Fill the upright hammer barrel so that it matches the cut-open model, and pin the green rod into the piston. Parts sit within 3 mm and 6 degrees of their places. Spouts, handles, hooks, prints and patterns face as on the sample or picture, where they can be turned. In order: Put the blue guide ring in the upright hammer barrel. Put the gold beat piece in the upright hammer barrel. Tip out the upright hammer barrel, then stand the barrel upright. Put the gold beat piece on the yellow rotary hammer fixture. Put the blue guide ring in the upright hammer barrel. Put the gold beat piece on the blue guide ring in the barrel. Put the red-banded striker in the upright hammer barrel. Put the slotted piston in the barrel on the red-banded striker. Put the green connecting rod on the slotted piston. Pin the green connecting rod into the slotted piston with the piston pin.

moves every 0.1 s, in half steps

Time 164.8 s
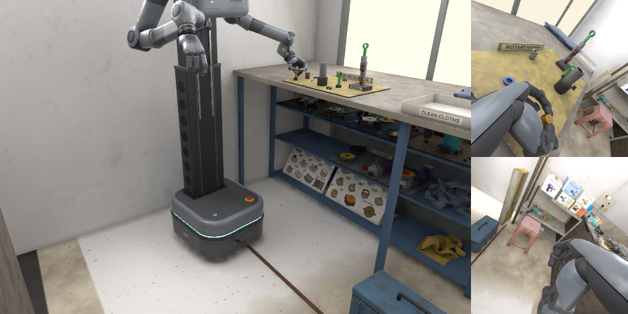C524 R468560553499600500531500405022t517519607i526573609m506544575r487540566e399537641 L581587720470539413407469518004t517471608i525444608m506455564r486457556e496516758

L499524503
L499524503
L501514502
L499508503
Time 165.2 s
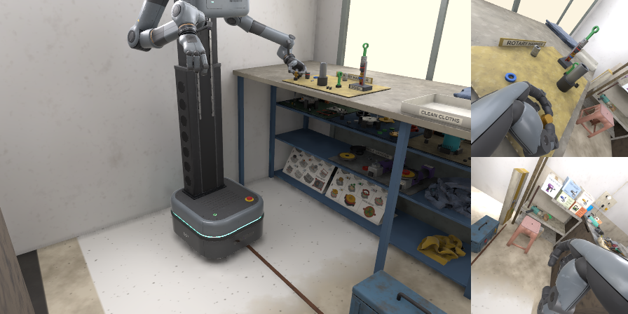C524 R468560554499600500531500405022t517519607i526573609m506544575r487540566e399537641 L581591720470539413407468518004t517470608i525444608m506455564r486457556e497518757

L499504503
hold
hold
hold
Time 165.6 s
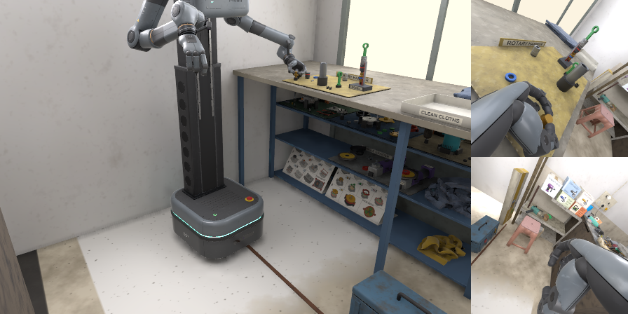C524 R468560553499600500531500405022t517519607i526573609m506544575r487540566e399537641 L581591720470539413407468518004t518470607i525444608m506455564r486457556e498518757

Lt502495498i500504499
L499504503t499500500i500501500
Lt500501500i500499500
Lt500502500i500499500
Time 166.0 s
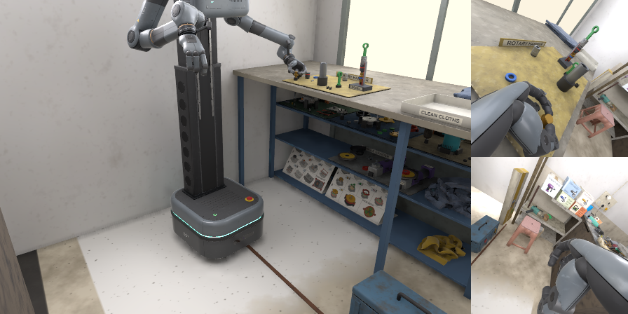C524 R468560553499600500531501405022t517519607i526573609m506544575r487540566e399537641 L581591720470539413407468518005t517471608i525443609m506455564r486457556e498518757

Lt500502499i500498499
Lt500503500i500497500
Lt500508501i501488500m500501504r500502504
Lt500509501i501484500m500500506r500503506
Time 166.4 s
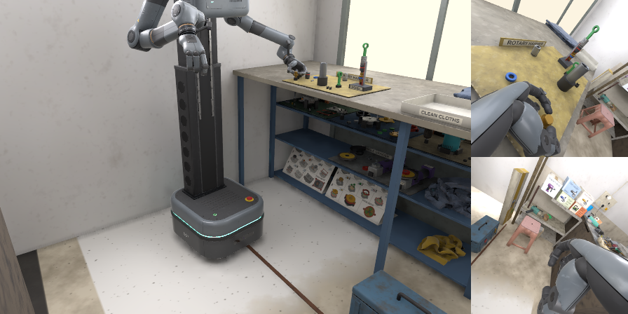C524 R468560554499600500531500405022t517519607i526573609m506544575r487540566e399537641 L581591720470539413407468518015t517477608i526435609m506456566r487458558e498518757

Lt500505500i501489500m500500506r500502507
Lt500500499i500497500m500500506r500501506
Lm500501505r500500504
Lt500498500
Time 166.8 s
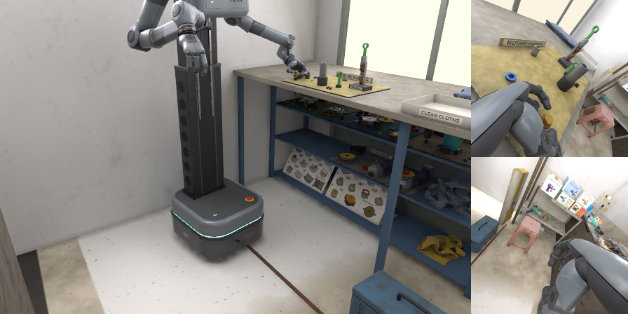C524 R468560553499600500531500405022t517519607i526573609m506544575r487540566e399537641 L580591720470539413407468518021t517479607i526428609m506456573r487460565e498518757

Lm500500502r500500502
Lr500500502
Lm500500501r500500502
L503490507t500502500i500498501m500500501
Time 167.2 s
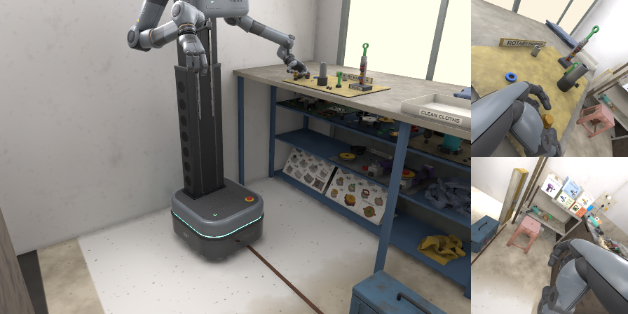C524 R468560553499600500531500405022t517519607i526573609m506544575r487540566e399537641 L580591720470539413407468518019t517478608i526429609m506456574r487460567e498518757

L507468517502502499500m500500501
L513458523509506495500i500499500e505470524
L519468521519512488500r500500499e512476521
L526482518525518486500e514498508
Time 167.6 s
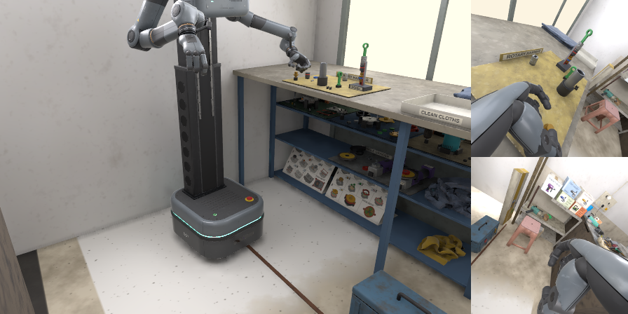C524 R468560554499600500531500405022t517519607i526573609m506544575r487540566e399537641 L583584724468547418406471520022t517480608i526427609m506456575r487460568e498513760

L531488514527518485500e515518494
L535492512528518483500e517518493
L533498513527518481500e522506502
L533500513525518482500
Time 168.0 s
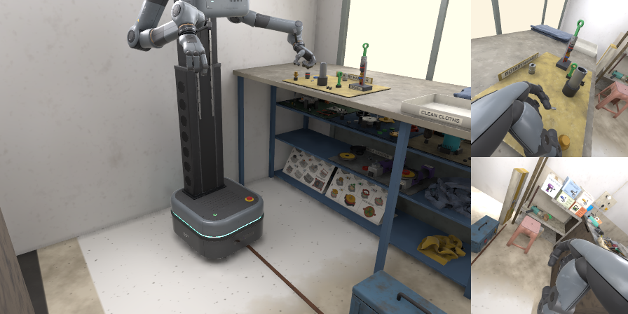C524 R468560553499600500531501405022t517519607i526573609m506544575r487540566e399537641 L591583728465569437407478529022t517480608i526427609m506456575r487460567e501515760

L533502513525518482500
L532502511527518481500
L531504509526516479500
L531506509524516478500
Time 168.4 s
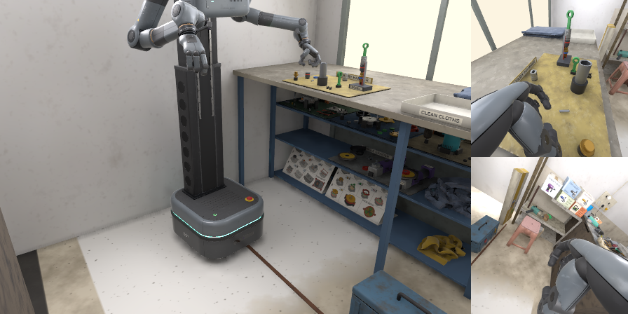C524 R468560554499600500531500405022t517519607i526573609m506544575r487540566e399537641 L598584730468583455408485536022t517480608i526427609m506456575r487460567e506514762

L531508509524518478500
L530512510524518478500
L528514511524518478500
L527516509522518479500
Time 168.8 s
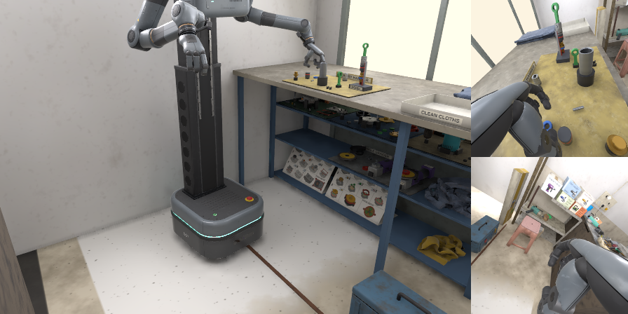C524 R468560554499600500531500405022t517519607i526573609m506544575r487540566e399537641 L605586733478594475412492547022t517480608i526427609m506456575r487460567e509514763

L524518508521516477500
L521522509520516475500
L516526507519516478500
L510528505516514481500
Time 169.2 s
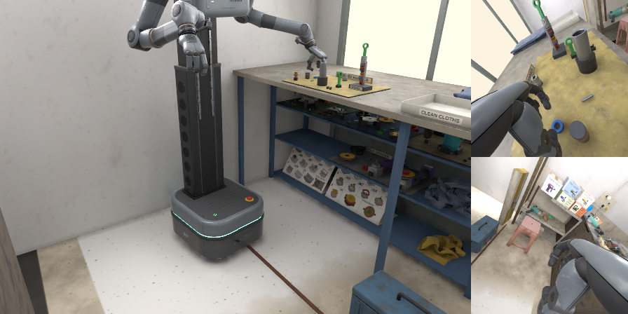C524 R468560553499600500531500405022t517519607i526573609m506544575r487540566e399537641 L611591735495600494419499558022t517480608i526427609m506456575r487460567e510516762

L503530503511510485500
L499524503507506491500
hold
hold
hold
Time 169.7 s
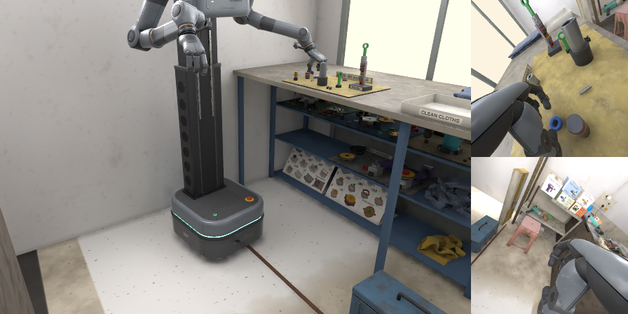C524 R468560554499600500531500405022t517519607i526573609m506544575r487540566e399537641 L611595735500600499421501561022t517480608i526427609m506456575r487460567e510517761

L497512503499500498500t500495500i500505500
L497520503501500497500
L499520503i500505500
L500514500t500498500i500505500
